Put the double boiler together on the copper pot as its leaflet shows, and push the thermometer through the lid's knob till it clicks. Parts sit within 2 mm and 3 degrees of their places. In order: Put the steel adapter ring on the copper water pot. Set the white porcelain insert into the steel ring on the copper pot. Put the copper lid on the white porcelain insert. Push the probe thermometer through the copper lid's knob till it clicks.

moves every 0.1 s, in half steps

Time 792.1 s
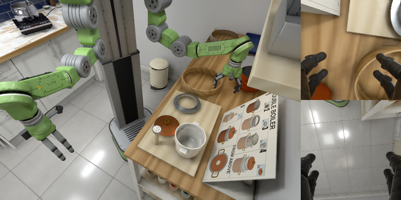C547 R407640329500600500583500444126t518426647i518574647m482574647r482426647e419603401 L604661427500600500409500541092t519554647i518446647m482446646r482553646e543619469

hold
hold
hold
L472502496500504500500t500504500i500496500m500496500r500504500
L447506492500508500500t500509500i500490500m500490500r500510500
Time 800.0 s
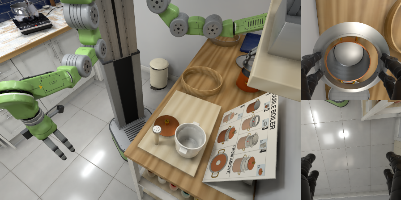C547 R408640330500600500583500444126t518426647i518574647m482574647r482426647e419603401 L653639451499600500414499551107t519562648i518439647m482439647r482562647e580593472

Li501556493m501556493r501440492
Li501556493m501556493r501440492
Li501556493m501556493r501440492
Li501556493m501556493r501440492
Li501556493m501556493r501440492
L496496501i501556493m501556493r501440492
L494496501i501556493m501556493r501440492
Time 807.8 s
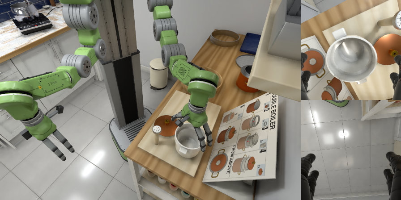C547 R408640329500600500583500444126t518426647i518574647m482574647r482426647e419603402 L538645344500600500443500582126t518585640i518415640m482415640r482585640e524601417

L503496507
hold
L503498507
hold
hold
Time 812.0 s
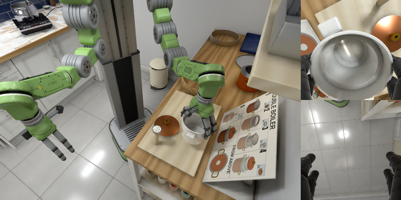C547 R408640329500600500583500444126t518426647i518574647m482574647r482426647e419603402 L549647357500600500444500583122t519570646i518432647m482432647r482569646e528610426

L557486577t499468505i501551502m501552502r501449503
L561484582
L564484588
L567484593
L567484595
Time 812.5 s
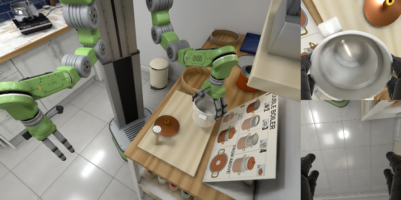C547 R408640329500600500583500444126t518426647i518574647m482574647r482426647e419603402 L565644378500600499444500583122t519570646i518432647m482432647r482569646e533610442

L569484593
L569484593
L569484595502500498500
L567484595
L567486595
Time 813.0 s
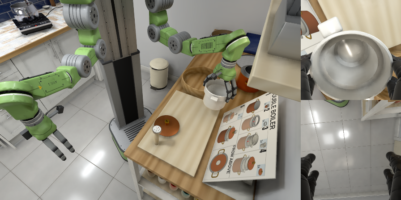C547 R408640329500600500583500444126t518426647i518574647m482574647r482426647e419603401 L583641402501600500444501583122t519570646i518432647m482432647r482569646e537607457

L567484593i501551502m501551502r501449503
L569484591
L571482591502498498500
L572480587i501551502m501551502r501450503
L571478581i501551502m501551502r501450503
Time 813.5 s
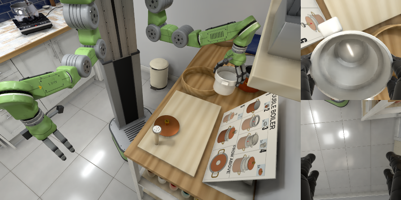C547 R408640329500600500583500444126t518426647i518574647m482574647r482426647e419603401 L601637424501600500443500582122t519570646i518432647m482432647r482569646e542603466

L570478575t498467505i501551502m501551502r501450503
L568478571i501551502m501551502r501450503
L569480565i501551502m501551502r501450503
L569484557i501551502m501551502r501450503
L568486548i501551502m501551502r501450503
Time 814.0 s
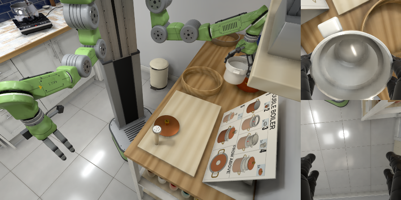C547 R408640329500600500583500444126t518426647i518574647m482574647r482426647e419603401 L620634440500600501443500582122t519570646i518432647m482432647r482569646e553598471

L566488544i501550502m501551502r501450503
L565492538i501550502m501551502r501450503
L564494534i501550502m501551502r501450503
L560494529i501550502m501551502r501450503
L554494528i502550502m502551502r502450503
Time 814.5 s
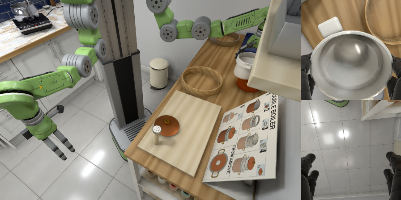C547 R408640329500600500583500444126t518426647i518574647m482574647r482426647e419603401 L637633449500600501443499582122t519570646i518432647m482432647r482569646e566595472

L551494526i502550502m502551502r502450503
L545494523i502550502m502551502r502450503
L541494520i502550502m502551502r502450503
L538494520t499466505i502550502m502551502r502450503
L536494517i502550502m502551502r502450503
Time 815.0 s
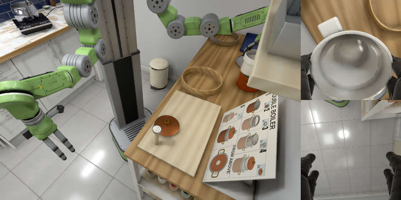C547 R408640329500600500583500444126t518426647i518574647m482574647r482426647e419603402 L649633455500600501443499582122t519570646i518432647m482432647r482569646e576592474

L532494515i502550502m502551502r502450503
L528494514i502550502m502551502r502450503
L525494512i502550502m502551502r502450503
L521494509i502550502m502551502r502450503
L519494511i502550502m502551502r502450503
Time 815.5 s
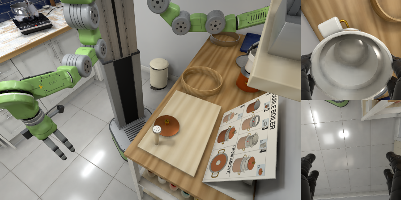C547 R408640330500600500583500444126t518426647i518574647m482574647r482426647e419603402 L657633458500600501443500582122t519570646i518432647m482432647r482569646e583589475

L515494510i502550502m502551502r502451503
L511492508i502550502m502550502r502451503
Li502550502m502550502r502451503
L500494502i502550502m502550502r502451503
Li502550502m502550502r502451503
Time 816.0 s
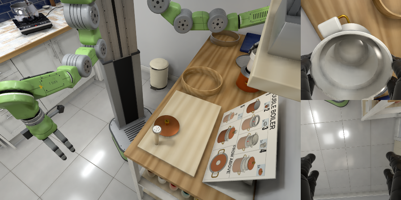C547 R408640330500600500583500444126t518426647i518574647m482574647r482426647e419603402 L660633460501600501443500582122t519570646i518432647m482432647r482569646e585587475

Li502550502m502550502r502451503
Li502550502m502550502r502451503
Li502550502m502550502r502451503
L494492499t499465505i502550502m502550502r502451503
L490492499i502550502m502550502r502451503
Li502550502m502550502r502451503
L492494499i502550502m502550502r502451503
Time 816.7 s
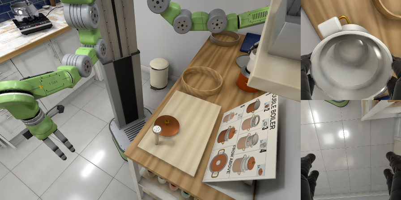C547 R408640330500600500583500444126t518426647i518574647m482574647r482426647e419603402 L659633459501600501443500582122t519569646i518432647m482432647r482569646e584587475

Li502550502m502550502r502451503
Li502550502m502550502r502451503
L496496501i502550502m502550502r502451503
L496500501i502550502m502550502r502451503
L496508501500498500500i502550502m502550502r502451503
L496512501i502550502m502550502r502451503
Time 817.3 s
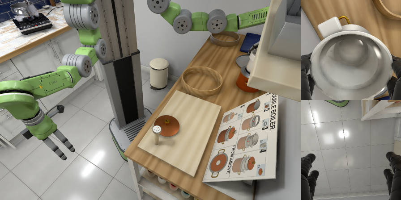C547 R408640330500600500583500444126t518426647i518574647m482574647r482426647e419603402 L659634459501600501443500582122t519569646i518432647m482432647r482569646e584588475

L496516501i502550502m502550502r502451503
L498518502i502549502m502550502r502451503
L496522501i502549502m502550502r502451503
L496526501i502549502m502550502r502452503
L496532501i502549502m502550502r502452503
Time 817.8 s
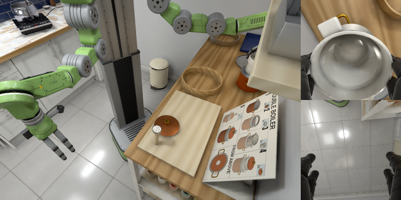C547 R408640330500600500583500444126t518426647i518574647m482574647r482426647e419603402 L659641459501600501443500582122t519569646i518432647m482432647r482569646e584592475

L496538501i502549502m502550502r502452503
L496540501i502549502m502550502r502452503
L496538499i502549502m502550502r502452503
L496534499t498464504i502549502m502550502r502452503
L496524501i502549502m502550502r502452503
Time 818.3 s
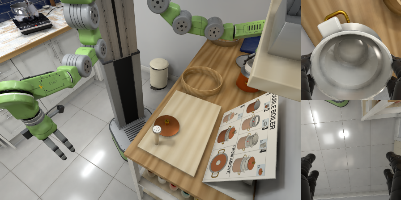C547 R408640330500600500583500444126t518426647i518574647m482574647r482426647e419603401 L659653459501600501443500582122t519569646i518432647m482432647r482569646e583598475

L496518501i502549502m502550502r502452503
Li502549502m502550502r502452503
L496498501i502550502m502550502r502452503
L496496501i502550502m502550502r502452503
Li502550503m502550503r502453503
L496498501t499472505i502540504m502541504r502462504
Lt499489503i501515504m501515504r501486504
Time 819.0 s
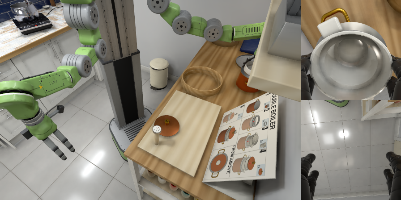C547 R408640330500600500583500444126t518426647i518574647m482574647r482426647e419603401 L659656459501600501443500582122t518569646i518431647m482431647r482569646e583600475

L496496501t500501500i500500501m500500501r500500501
Lt500501500i500500501m500500501r500501501
Lt500501500i500500501m500500501r500500501
Lt500501501i500501501m500501501r500499501
L496492501t500503500i500498500m500499500r500501500
L496478501t500509496i500492496m500492496r500508496
L498460502t500512493i500488494m500488493r500512494
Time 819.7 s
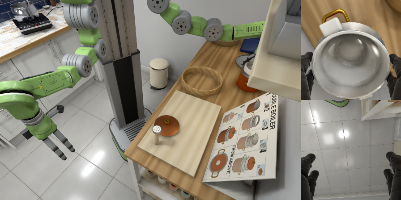C547 R408640329500600500583500444126t518426647i518574647m482574647r482426647e419603401 L659653459501600501443500582126t519579643i518422644m482422644r482578644e583599475

L498444500t500508495i500491495m500490494r500509495
L496438501t500503498i500496497m500496497
L496456499r500500499
L496480501t500499501m500501501r500499500
hold
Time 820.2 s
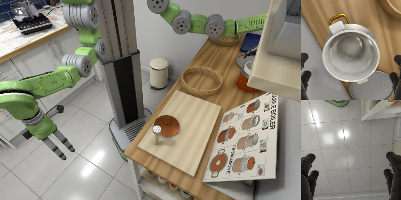C547 R408640329500600500583500444126t518426647i518574647m482574647r482426647e419603401 L659643459501600501443500582126t519584640i518416640m482416640r482584640e584594475

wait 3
L498498502
L498500502
hold
L498498502
hold
hold
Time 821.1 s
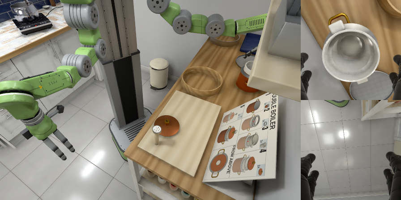C547 R408640329500600500583500444126t518426647i518574647m482574647r482426647e419603401 L659643459501600501443500582126t519584641i518416640m482416641r482584640e584594475

L472494486t500495503i500503502m500505503r500497502
L446490470500502500500t500490506i500508506m500511506r500491506
L422488456t500489505i500510506m500512505r500490506
L407486448500504500500t500491503i500511504m500511503r500489504
L399490445t500493501i500513502m500510501r500488502
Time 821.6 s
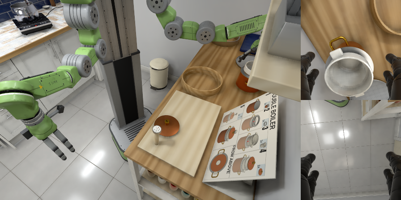C547 R408640329500600500583500444126t518426647i518574647m482574647r482426647e419603401 L643641450502600501444501583126t519571646i518427646m482430646r482572646e573601472

L397492442500504502500i500511501m500512501r500489501
L397496442499504504500t500497500i500512500m500513500r500488500
L398500440499504504500t500496500i500512500m500512500r500488500
L398506440501504504500t500491500i500512500m500511500r500489500
L397506442501504504500t500490500i500512500m500512500r500488500
